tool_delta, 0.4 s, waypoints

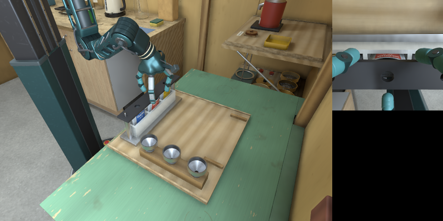R -57 419 605, 1 100 0, -89 0 -45, 83, tips 0 -50 153, 43 25 153, -43 25 153. Base. Camera 560, -2 64 76, 100 3 0

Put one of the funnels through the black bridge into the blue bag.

R509502452502503497502t500499500i501500500m499500500
